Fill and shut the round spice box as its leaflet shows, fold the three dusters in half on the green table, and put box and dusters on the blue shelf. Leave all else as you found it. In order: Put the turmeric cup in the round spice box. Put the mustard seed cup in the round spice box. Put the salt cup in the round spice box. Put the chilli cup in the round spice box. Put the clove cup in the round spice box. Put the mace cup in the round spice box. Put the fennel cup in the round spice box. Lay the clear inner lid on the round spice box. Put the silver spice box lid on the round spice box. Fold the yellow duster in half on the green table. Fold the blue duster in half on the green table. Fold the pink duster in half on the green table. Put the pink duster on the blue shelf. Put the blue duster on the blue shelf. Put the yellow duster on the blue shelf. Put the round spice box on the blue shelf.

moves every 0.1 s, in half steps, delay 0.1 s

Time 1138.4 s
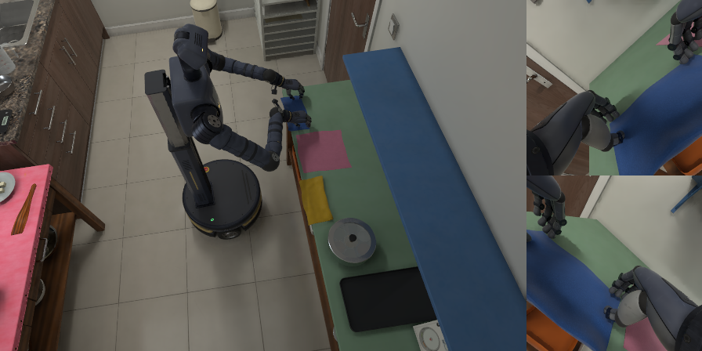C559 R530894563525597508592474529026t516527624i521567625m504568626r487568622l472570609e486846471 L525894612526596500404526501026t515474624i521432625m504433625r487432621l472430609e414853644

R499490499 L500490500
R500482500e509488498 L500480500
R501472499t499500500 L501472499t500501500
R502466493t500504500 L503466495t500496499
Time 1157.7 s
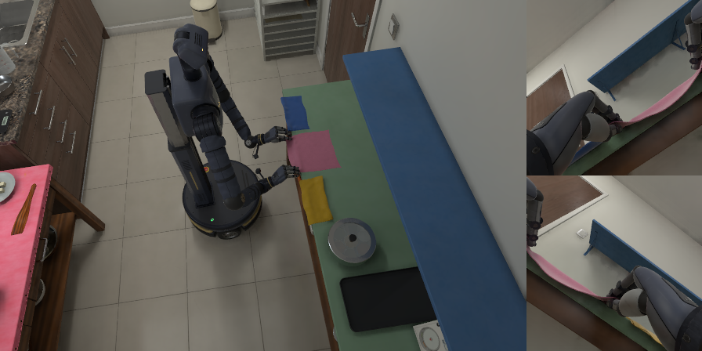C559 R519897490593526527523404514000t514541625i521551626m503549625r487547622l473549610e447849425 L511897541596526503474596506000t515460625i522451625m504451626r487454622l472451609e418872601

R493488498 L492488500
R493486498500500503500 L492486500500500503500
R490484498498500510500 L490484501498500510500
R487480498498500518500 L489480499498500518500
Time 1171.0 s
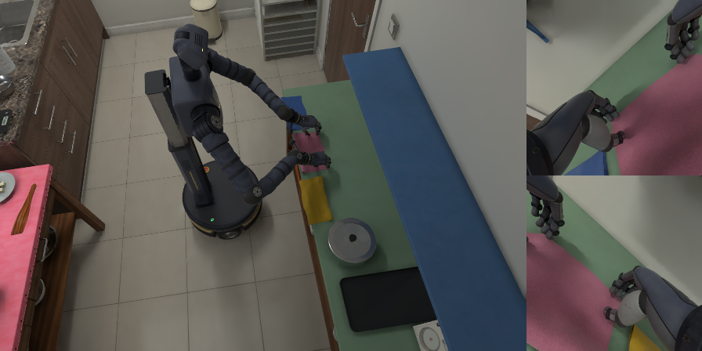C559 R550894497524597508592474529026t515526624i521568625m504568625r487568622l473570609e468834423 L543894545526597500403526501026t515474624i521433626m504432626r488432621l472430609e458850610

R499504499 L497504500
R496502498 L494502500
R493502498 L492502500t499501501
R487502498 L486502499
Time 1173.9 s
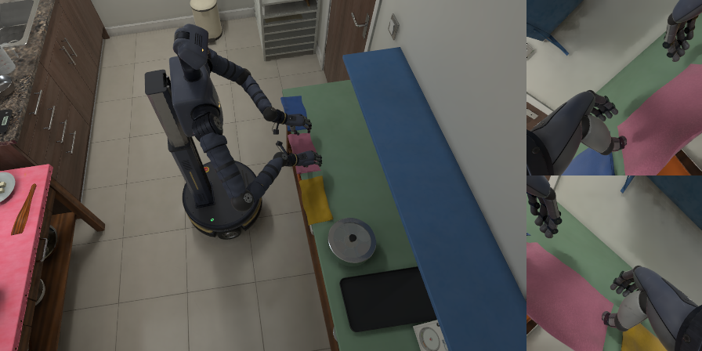C559 R537888494541590512586457528046t515516624i521577625m504577625r487578622l473580609e456833415 L529888543543590501410543501046t515484625i521423626m504423626r487422622l472420609e448855616

R471498494507498475500 L470498497502500472500i500497500r500497500
R471500494506498473500t500497500i500503500m500503500r500503500l500503500 L470500497502500472500t500503500m500498500l500498500
R469500495507500472500 L470500497500500473500i500498500m500498500r500498500
R469500495509500474500 L472500496500502473500l500499500
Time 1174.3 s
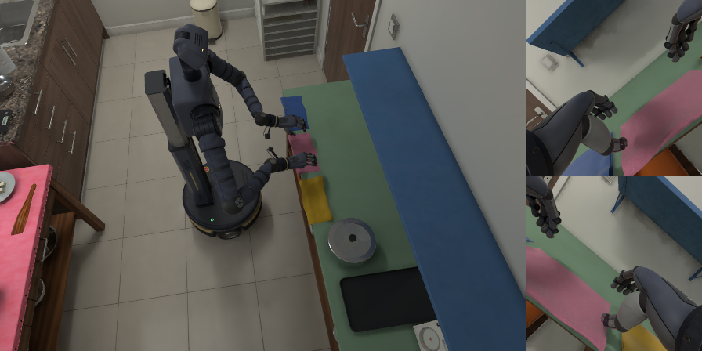C559 R531887493558580517575440526052t515513624i521580625m504581625r487581622l473583609e445837414 L523887543560580502420560502051t515487625i521420626m504420626r487419621l472417609e441859617

R471502494507500475500 L472500496502502472500e477510504
R472502493506500473500 L470502497503500473500e480508502
R472502493507500472500 L472502498501500475500
R472502496509500474500 L473504497500500473500
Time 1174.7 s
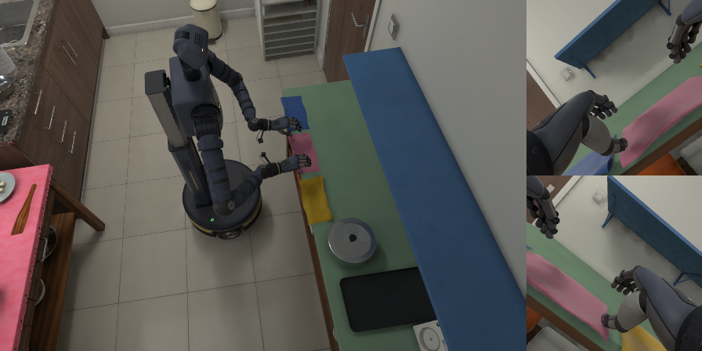C559 R526886492572566521562425522053t515513624i521581625m504581625r487581622l473583609e436841414 L517886542575566502434575503052t515487625i521420626m504419626r487419621l473417609e436862617

R472506496507500475500 L473506497500500473500
R472510496506500473500 L475512496500500473500
R478518496506500473500 L479520497502500472500
R482524498507500475500 L482524498501500475500
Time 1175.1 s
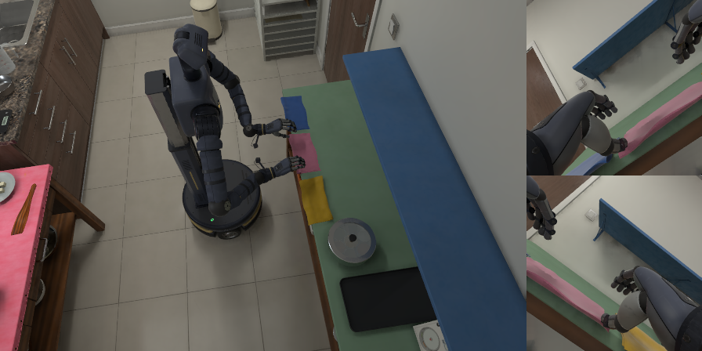C559 R520888491584549524546413518053t515513624i521581625m504581625r487581622l473583609e432845417 L512888541587549502451587503052t515487625i521419626m504419626r487419621l473417609e433864615

R486526499505500482500 L487526498501500483500
R489526499502500490500 L492526497500500492500
R497524500 L497524500502500496500
R503522500 L501520501
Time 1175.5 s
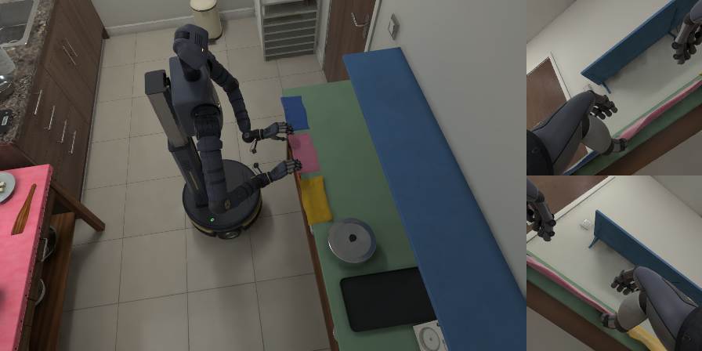C559 R518893491588541525538409516053t515513624i521581625m504581625r487581622l473583609e431849421 L511893541591541502459591504052t515487625i521420626m504419626r487419621l473417609e432866612

R508516503500500500500 L507516502
R510512502 L510512502
R508508500 L510506502
R507504502 L507504502
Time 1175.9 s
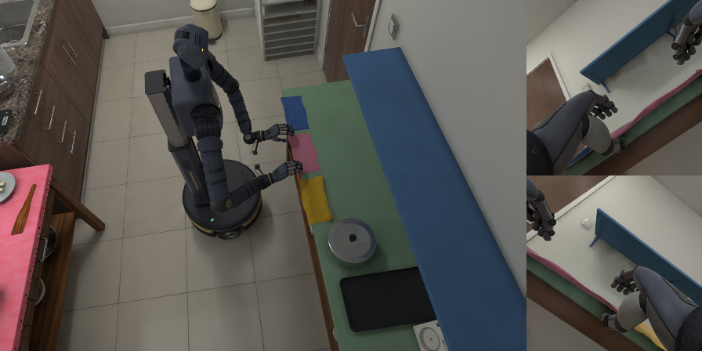C559 R520896491588541525538409516053t515513624i521581625m504581625r487581622l473583609e432851423 L512896541591541502459591504052t515487625i521420626m504419626r487419621l473417609e432866610

R504502502 L504502502
hold
L500500500
hold
R500500500t500501500r500497500l500497500 Lm500501500r500502500l500502500
R504500502t500506500i500497500m500498500 L504502499t500495499i500503499m500502499
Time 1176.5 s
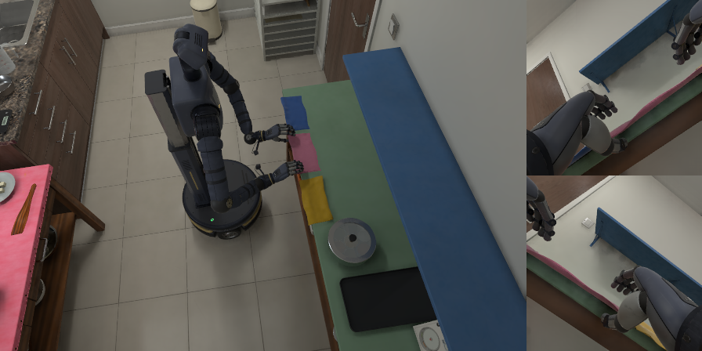C559 R520896491588541525538409516053t515513624i521581625m504581625r487581622l473583609e433851423 L513896541591541502459591504052t515487625i521420626m504419626r487419621l473417609e432866610

R507502505t500504500m500496500r500497500l500497500 L509502498t500497500i500503500m500504500r500503500l500502500
R505502503t500501500i500499500m500499500r500497500l500497500 Lt500499500i500501500m500501500r500504500l500504500
R504500502t500505500i500497500m500498500 L506500500t500494499i500503500m500502500l500503500
Rt500501500m500497500 Lt500498500m500502500
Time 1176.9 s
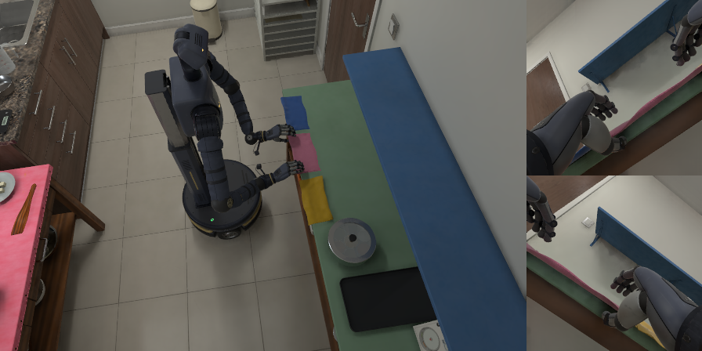C559 R522897492588541525538409516046t515517624i521578625m504579625r487577622l472579609e433852424 L514897541591541502459591504046t515483624i521422625m504422626r487423622l472422609e433866610

Rt500503500i500495500m500495500r500497500l500497500 Lt500496500r500503500l500503500
R501500499t500502500i500499500m500499500r500497500 Li500503500m500503500
Rt500508499i500497500m500499500 Lt500496500
Rt500501500i500499500m500499500 Lt501489498i500506499m500504499
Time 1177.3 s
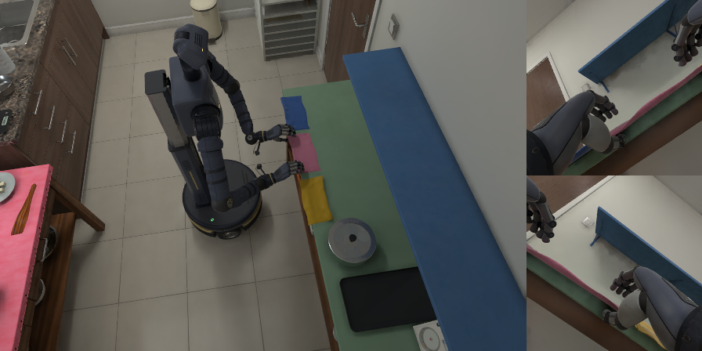C559 R522896492588541525538409516038t515522624i521574625m504575625r487574622l472576609e433852424 L514897541591541502459591504038t515479624i521426625m504426625r488426622l472424609e433866609

Rt500505499i500496499m500496499r500497500l500497500 Lt500498500i500501500m500501500r500505500l500505500
Rt500498500i499500500m500499500 Lt500495499i500503500m500503500r500506500l500506500
R500498500t500505500i500498500m500499500 L500498500t500502500i500499500m501500500
Rt500499501i500499501m500498501 Lt500495499i500503500m500502500
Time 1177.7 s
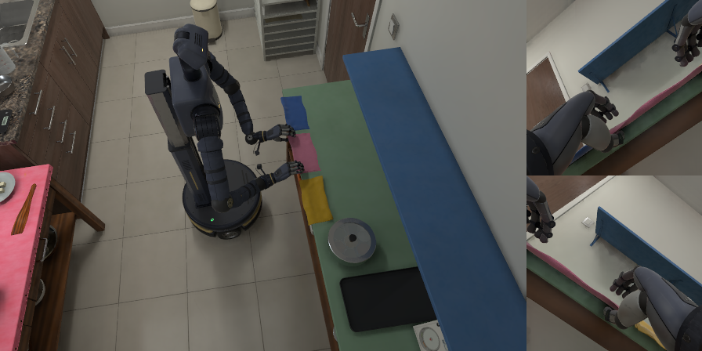C559 R522896492588541525538409516032t515525624i521572625m504573625r487571622l472573609e433852424 L514896541591541502459591504030t515474624i521429625m504428625r488432622l472430609e433866609

Rt500503500i500499500m500499500r500497500l500497500 Lt500503501i500500501r500498500l500497500
Rt500509498i500495499m500496499r500495500l500495500 Lr500497500l500497500
Rt500501500i500497500m500496500r500498500l500498500 Lt500501501i500502500m500503500r500501500l500501500
Rt500501500i500499500m500499500r500497500l500497500 L500500503t500496499i500503499m500501499r500505500l500506500
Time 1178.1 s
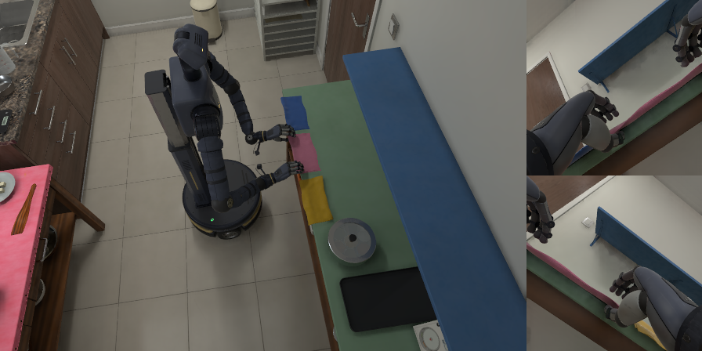C559 R522896492588541525538409516023t515530623i521568625m504569625r487567622l472569609e433852424 L515896541591541502459591504030t515475624i521430626m504430625r488430622l472428609e433866610

Rt500498501i500499500m500498500 Lt500497500i500505500m500503500r500503500l500503500
Ri500499500m500499500r500496500l500496500 L499498501t500498500i500502500m500501500r500504500l500504500
R499498499t500506499i500497500m500497500 Lt500493499i500503499m500502500
Rt500499500i500501500m501500500r500499500l500499500 Lt499500500i500501500m501500500
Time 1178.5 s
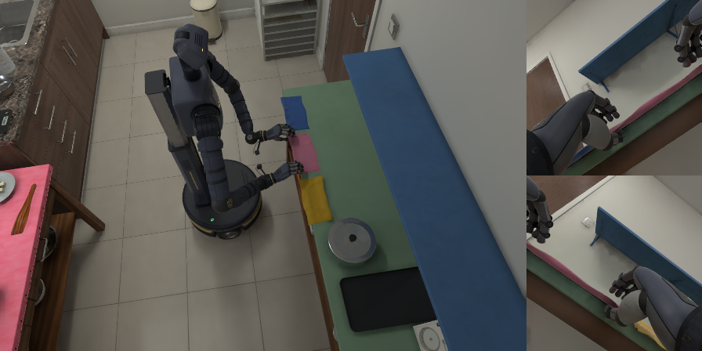C559 R522896492588541525538409516022t515529624i521567625m504567625r487564622l472566609e433851423 L514896542591541502459591504022t515471624i521435625m504432625r488436622l472434609e433866610

Rt500506499i500498500m500498500r500499500l500499500 Lt500495499i500504500m500502500r500503500l500503500
Rt500498501r500502500l500502500 Lt500503501i500500501m500503501r500498500l500498500
Rt500502500i500499500r500499500l500499500 Lt500497500i500501500m500501500r500502500l500502500
Rt500497501i500499500m500499500r500502500l500502500 Lt500503501i500498500m500501500r500498500l501497500
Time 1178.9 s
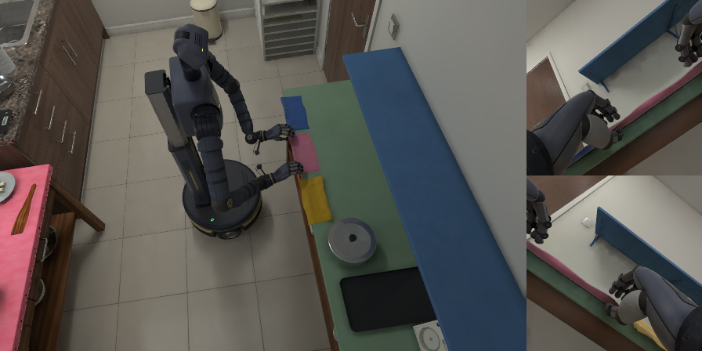C559 R522896491588541525538409516019t515531624i521565625m504565625r487564622l472566609e433851423 L514896542591541502459591504018t515469624i521436625m504434625r488437622l472435610e433866610

Rt500502500i500497500m500496500r500495500l500496500 Lt500497500i500505500m500505500r500504500l501505500
R499500501t500503500m500495500r500494500l501495500 Lt500496500m500505500r500505500l500506500
Rt500504500i500496500m500495500 L497498500i500506500m500505500
Rt500503500i500496500m500495500r500494500l500495500 Lt500496500i500506500m500505500r500505500l500506500
Rt500503500i500496500m500495500r500494500l500495500 Lt500496500i500506500m500505500r500505500l500506500
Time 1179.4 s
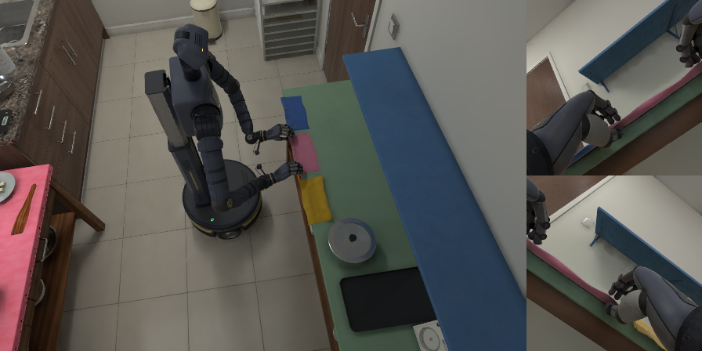C559 R522896492588541525538409516012t515534624i521561625m504560625r487558622l473561609e433851423 L514896541591541502459591504009t515465624i521442626m504440625r488442622l472441610e433866610

Rt500504500i500496500m500495500r500494500l500495500 Lt500496500i500506500m500505500r500505500l500506500
Rt500504500i500496500m500495500r500494500l500495500 Lt500496500i500506499m500505500r500505500l500506500
Rt500505500i500496500m500495500r500494500l500495500 Lt500496500i500507499m500505500r500505500l501505500
Rt500506500i500496500m500495500l500495500 Lt500495500m500506500r500506500
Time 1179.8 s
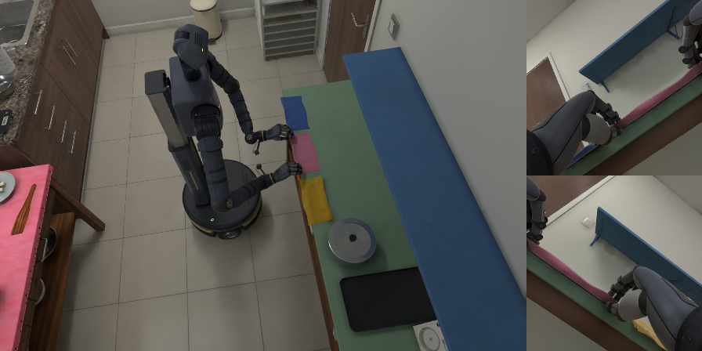C559 R522896492588541525538409516004t515536625i521556625m504554626r487551622l472555609e433851423 L514896541591541502459591504001t515463625i521447626m504446626r487448622l472448610e433866610

R501498499t500507499i500495500m500494499l500495500 Lt500497499m500507499
Rt500509499i500495500m500495500 Lt500493498i499504499m500503498
Rt500510499i500494499 Lt500486495i499508497m500505497
Rt500505498i500493498 Lt501479493i499511496m501506497
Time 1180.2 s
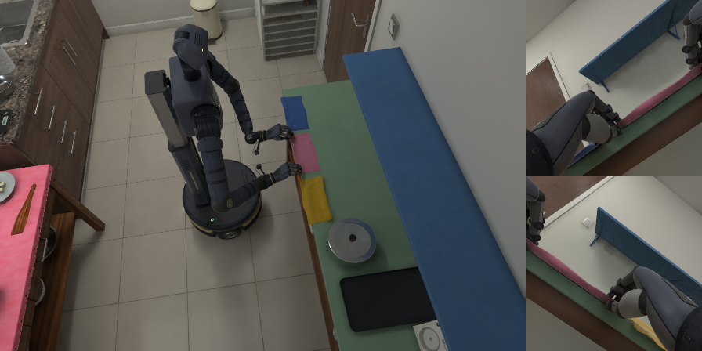C559 R521896492588541525538409516000t515537626i521554626m503550627r487547622l472549609e433851423 L514896542591541502459591504000t515463625i521448626m504448626r487453622l473451610e433866610

Rt500513496m501494497 Lt502477492i499513495m501507497
Rt501520493i499490497m501492496
Rt502526491i498488496m501492496 Li498512495m500507496
Lm500508496
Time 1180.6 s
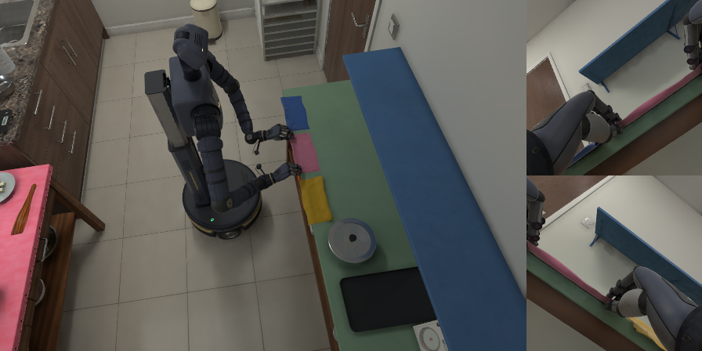C559 R521896491588541525538409516000t515536626i522552626m503550627r487547622l472549609e433851423 L514896542591541502459591504000t516462625i522449626m504447627r487453622l473451610e433866610

hold
Rt502526491
hold
hold
L501500501
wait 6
R501500499 L500500500
R500498497 L497498500
R499498499 Le505496503
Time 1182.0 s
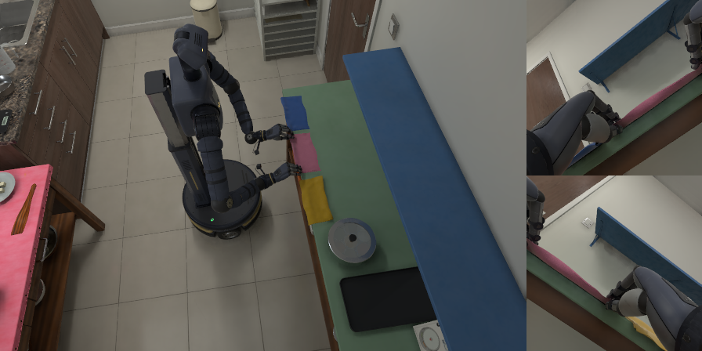C559 R521896491588541525538409516000t515536626i520551626m503550627r487547622l472549609e433851423 L514896542591541502459591504000t515462625i521448626m503447627r487453622l473451610e433866610

R497498500 L497498500
R497498500 L499496499
R497496500t501521493i500492497m501493496 L497496500
Rt501516495i500494498m501494497 L497496500
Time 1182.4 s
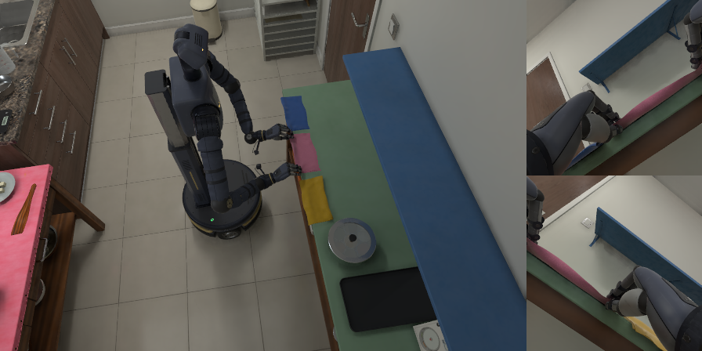C559 R521895491588541525538409516000t515536626i520551626m503550627r487547622l472549609e433851422 L513895541591541502459591504000t515462625i521448626m503447627r487453622l473451610e433865611

R497498500
R499494501 L500494500
R500490500 L500492500
R500488500 L500488500
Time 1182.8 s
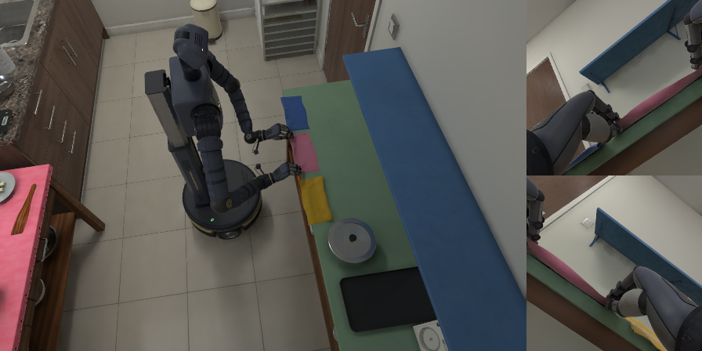C559 R521894491588541525538409516000t515536626i521551626m504550627r487547622l472549609e433850422 L513894542591541503459591504000t515462625i521448626m503447627r487453622l473451610e433865611

R500484500 L500484500
R503478500 L501478501
R504476499 L501474501
R504472499 L504472502
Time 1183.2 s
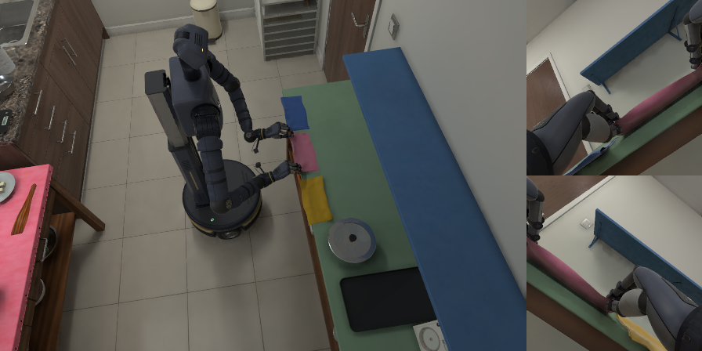C559 R521890491588541525538409516000t515536626i521551626m504550627r487547622l472549609e433848420 L513890542591541502459591504000t515462625i521448626m503447627r487453622l473451610e433864613

R506468500 L507468502
R510464502 L510464502
R513460502 L513462502
R515460502 L515460502
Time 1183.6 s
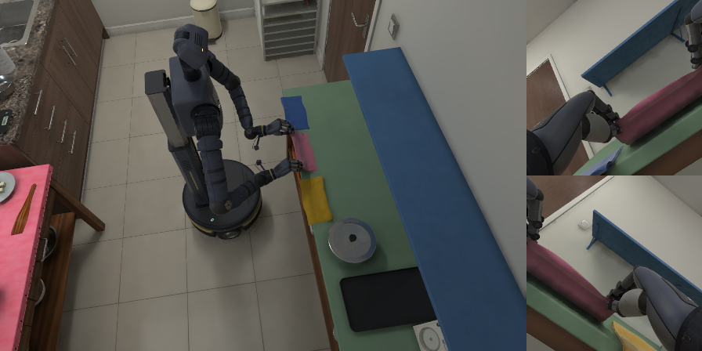C559 R523883491588541525538409516000t515536626i521551626m504550627r487547622l472549609e433845417 L515883542591541503459591504000t515462625i521448626m503447627r487453622l473451610e435863615

R515460502 L517460504
R515460502 L517460504e516488512
R514460504 L514460504e518488511
R514458504 L513460502
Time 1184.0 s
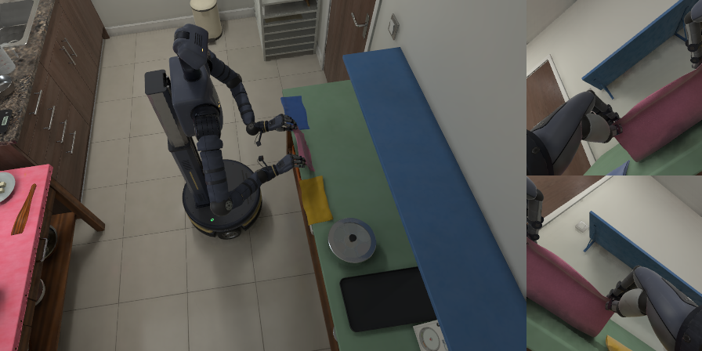C559 R526875492588541525538409516000t515536626i521551626m504550627r487547622l472549609e435842415 L519874543591541502459591504000t515462625i521448626m503447627r487453622l473451610e438861618

R513458502 L511460501
R511458501 L511458501499500499500
R508460500 L510458502
R507462502 L507462502
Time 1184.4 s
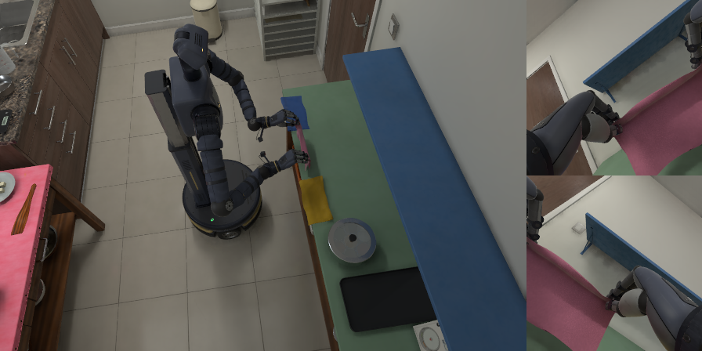C559 R529866492588541525538409516000t515536626i521551626m504550627r487547622l472549609e436839413 L521866543591541502459591504000t515462625i521448626m503447627r487453622l473451610e440859619

R506464500e512482489 L505466503
R504470502 L504470502
R504476502 L504474502e512490505
R503478500 L504478502
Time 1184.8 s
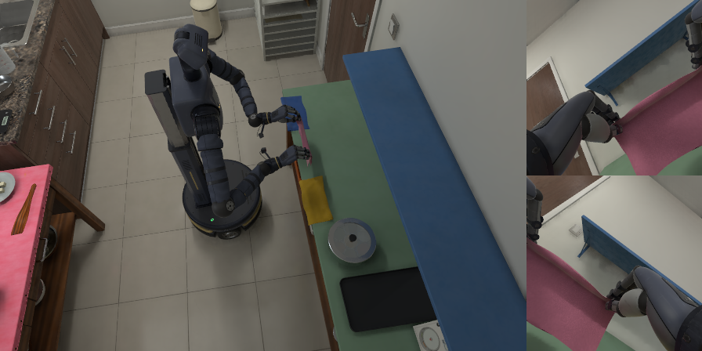C559 R530859493588541525538409516000t515536626i521551626m504550627r487547622l472549609e438836411 L522859543591541502459591504000t515462625i521448626m503447627r487453622l473451610e442858620

R503480500 L503482500
R503486500 L503486500
R503490500 L501488501
hold
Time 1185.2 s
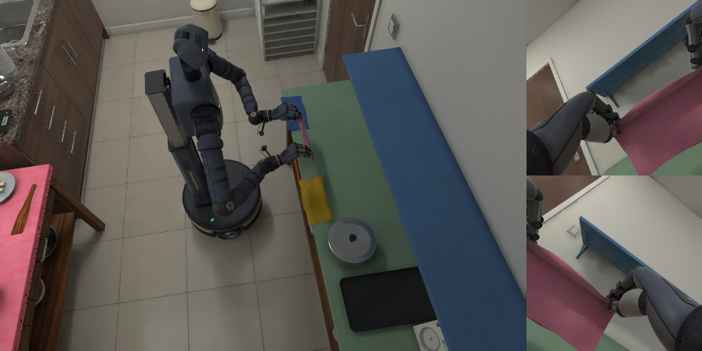C559 R531855493588541525538409516000t515536626i521551626m504550627r487547622l472549609e438835411 L523855543591541502459591504000t515462625i521448626m503447627r487453622l473451610e443857620

R500498500
L500500500
hold
hold
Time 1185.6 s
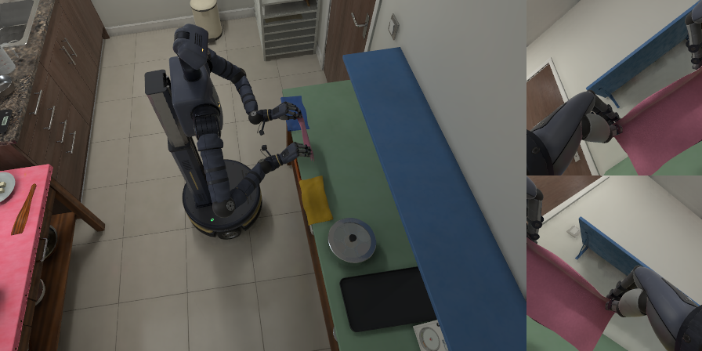C559 R531855493588541525538409516000t515536626i521551626m504550627r487547622l472549609e438835411 L523854543591541502459591504000t515462625i521448626m503447627r487453622l473451610e443857620

hold
hold
hold
hold
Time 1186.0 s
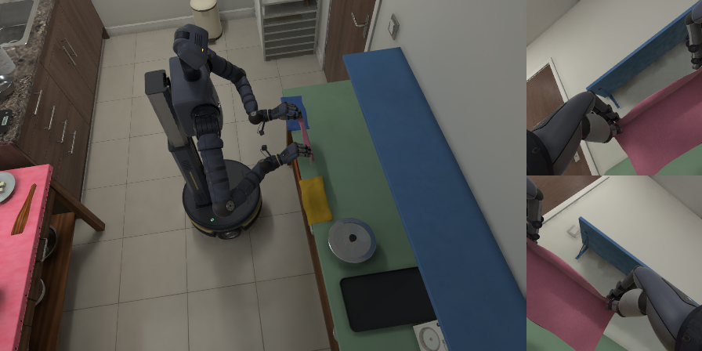C559 R531855493588541525538409516000t515536626i521551626m504550627r487547622l472549609e438835411 L523854543591541502459591504000t515462625i521448626m503447627r487453622l473451610e443857620

hold
hold
hold
hold
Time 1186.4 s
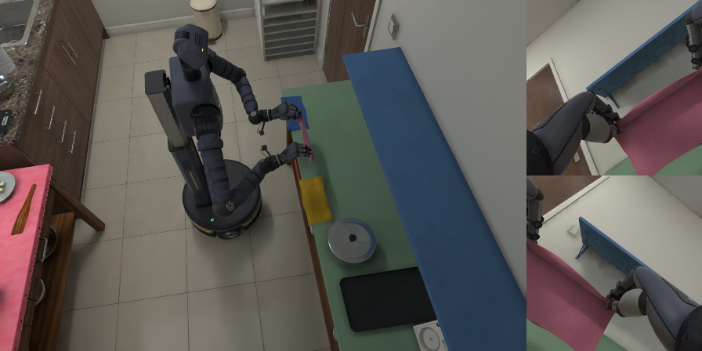C559 R531855493588541525538409516000t515536626i521551626m504550627r487547622l472549609e438835411 L523855543591541502459591504000t515462625i521448626m503447627r487453622l473451610e443857620

R500494500 L500494500
R500484500e500484500 L500484500e501484501
R500472500e500470500 L500474500e500470500
R499462501e500460500 L499464501e499460501
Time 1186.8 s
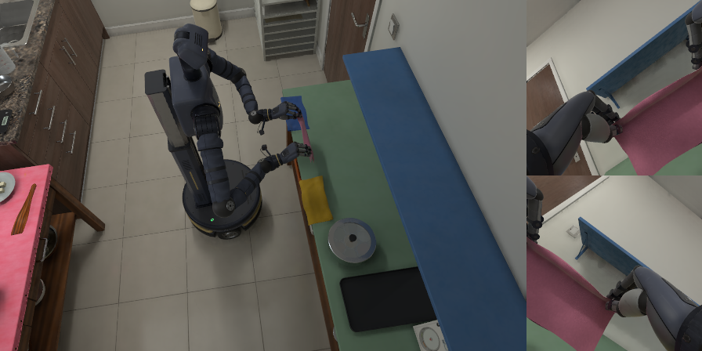C559 R531852492588541525538409516000t515536626i521551626m504550627r487547622l472549609e439832411 L523852543591541502459591504000t515462625i521448626m503447627r487453622l473451610e443854620

R499456501e499456499 L499456501e499458501
R500446500e500452497 L500444500e501454501
R500448500e500452497 L500448500e501456501
R500454500e500456497 L500454500e501458501
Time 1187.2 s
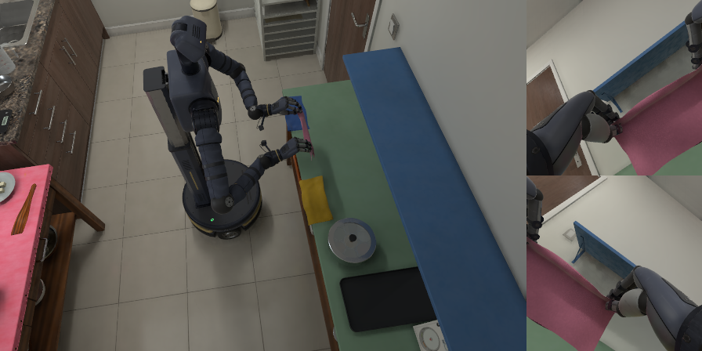C559 R531842493588541525538409516000t515536626i521551626m504550627r487547622l472549609e439822410 L523841543591541502459591504000t515462625i521448626m503447627r487453622l473451610e443844620

R500462500e500460500 L500462500e499460501
R500460500e500458500 L500460500e499458501
R499458501e500458500 L500458500e499458501
R499456501e499458499 L500458500e500458500
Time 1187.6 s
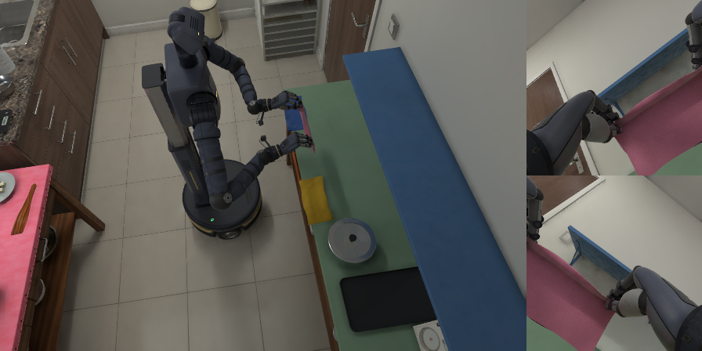C559 R531833493588541525538409516000t515536626i521551626m504550627r487547622l472549609e439813410 L523833543591541502459591504000t515462625i521448626m503447627r487453622l473451610e443835620

R500458500e499458499 L499458501e500458500
R500458500e499458499 L497458500e500458500
R500458500e499458499 L500458500e500458500
R500458500e500458500 L500458500e500458500
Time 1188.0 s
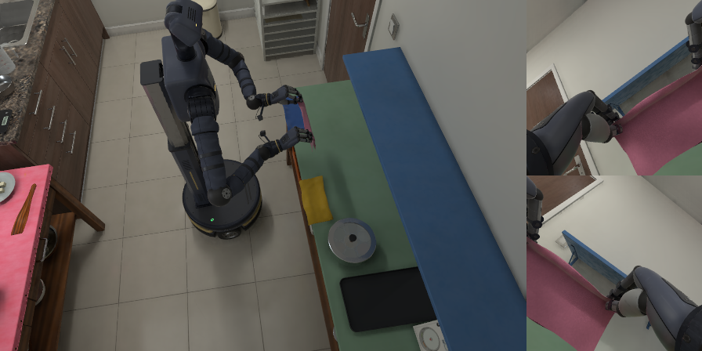C559 R531823493588541525538409516000t515536626i521551626m504550627r487547622l472549609e439804410 L523823543591541502459591504000t515462625i521448626m503447627r487453622l473451610e443826620

R500460500e500458500 L500458500e500458500
R500460500e500458500 L500460500e499458501
R499458501e499458499 L500458500e500458500
R499456501e499458499 L500458500e500458500
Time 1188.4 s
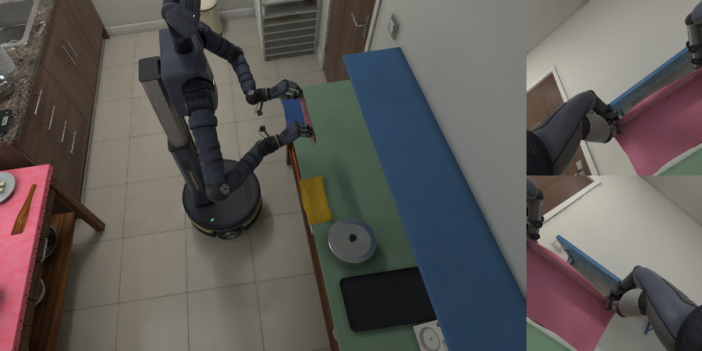C559 R531814493588541525538409516000t515536626i521551626m504550627r487547622l472549609e439794410 L523814543591541502459591504000t515462625i521448626m503447627r487453622l473451610e443817620

R500462500e499460501 L500462500e499458501
R500472500e497464503 L499472501e497460500
R500486500 L499486501
hold
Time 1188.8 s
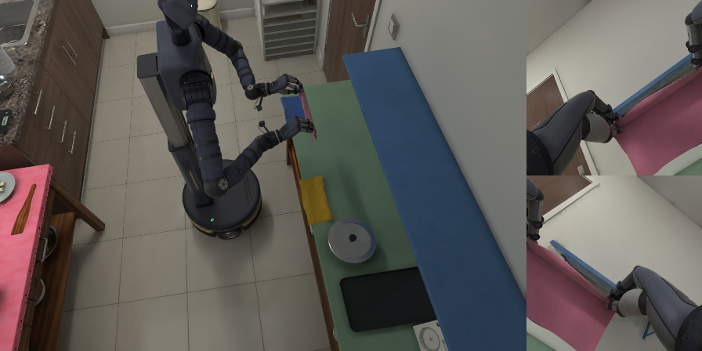C559 R531807493588541525538409516000t515536626i521551626m504550627r487547622l472549609e438788411 L523807543591541502459591504000t515462625i521448626m503447627r487453622l473451610e443809620

hold
hold
hold
L500498500
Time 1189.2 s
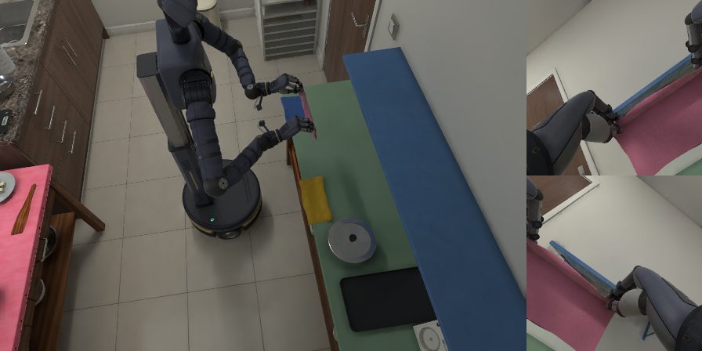C559 R531807493588541525538409516000t515536626i521551626m504550627r487547622l472549609e439788411 L523807543591541502459591504000t515462625i521448626m503447627r487453622l473451610e443810620

hold
B507500498
B522500495
B536500492
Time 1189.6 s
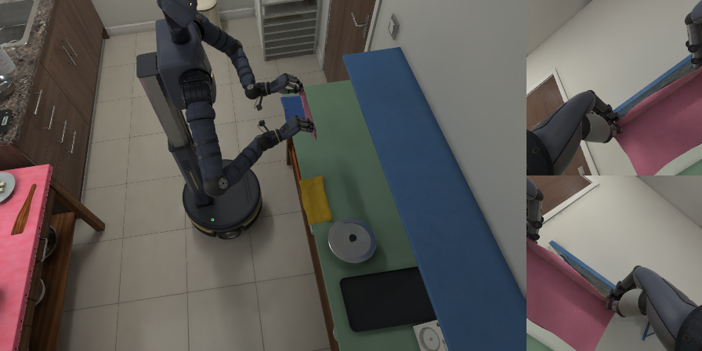C559 R532807492588541525538409516000t515536626i521551626m504550627r487547622l472549609e442788411 L524807543592540502460591504000t515462625i521448626m503447627r487453622l473451610e447810621

L515506502500500503500 B544500490
B544500489
B535500491
B518500495
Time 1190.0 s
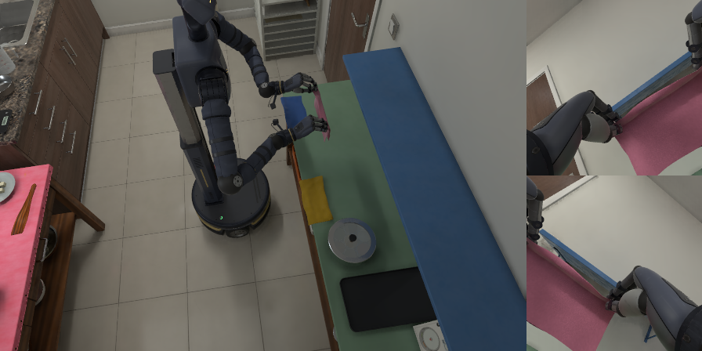C559 R551808492588542522539409515000t515536626i521551626m504550627r487547622l472549609e456788413 L545808543591542500458591505000t515462625i521448626m503447627r487453622l473451610e467810623

hold
hold
hold
hold
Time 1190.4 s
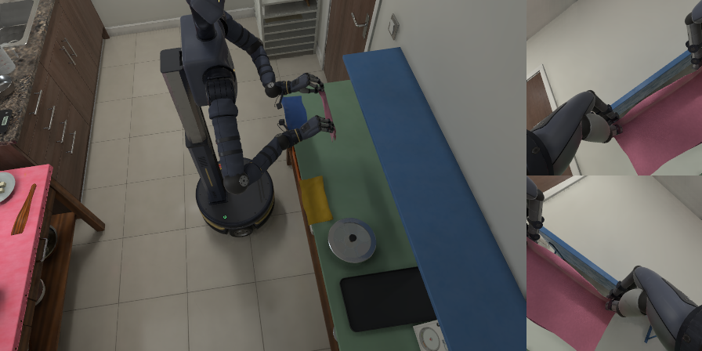C559 R550807491589541522538409514000t515536626i521551626m504550627r487547622l472549609e456788413 L545806542591541499459591505000t515462625i521448626m503447627r487453622l473451610e468810622

hold
hold
L497498500
hold
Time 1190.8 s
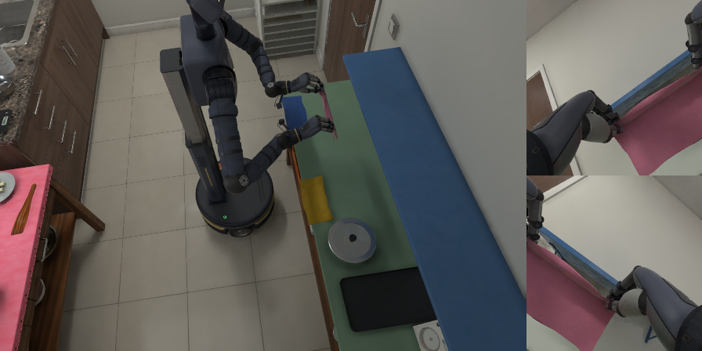C559 R553808492588541522539409515000t515536626i521551626m504550627r487547622l472549609e457788413 L547808543591541499459591505000t515462625i521448626m503447627r487453622l473451610e468810623

hold
hold
hold
R504496502 L504496502
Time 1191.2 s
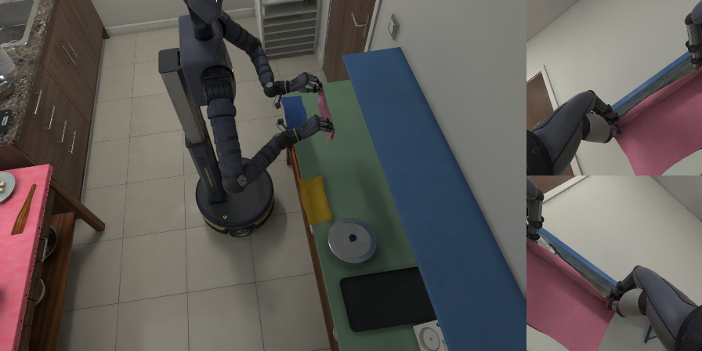C559 R552807492589541522539409515000t515536626i521551626m504550627r487547622l472549609e457788413 L546807543591541499459591505000t515462625i521448626m503447627r487453622l473451610e468810623

R500488503 L500486503
R497478505 L497478505
R498472507 L498474507
R502468509 L500468508
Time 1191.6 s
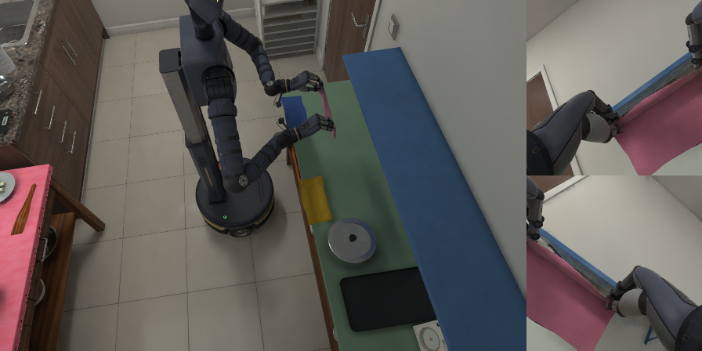C559 R552804493589541522539409514000t515536626i521551626m504550627r487547622l472549609e457787413 L546804544591541499459591505000t515462625i521448626m503447627r487453622l473451610e468809624

R505464512 L501462510
R504454513500498503500 L502454511500500503500
R504446513 L502448514e516484512
R503440516 L501440516500498500500e519480512
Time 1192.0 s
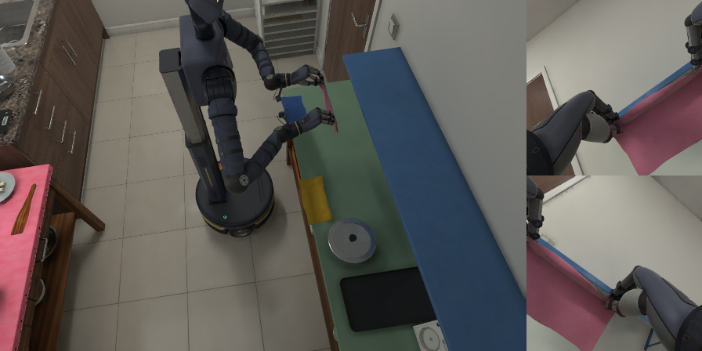C559 R553795495588542523540409515000t515536626i521551626m504550627r487547622l472549609e460785412 L546795546591542499458590505000t515462625i521448626m503447627r487453622l473451610e470806626

R505436517 L502436517500498500500e519480510
R506434519 L503434519e519478510
R509434519500498503500 L506434519499500501500e521478511
R512434519 L510434520e522476510
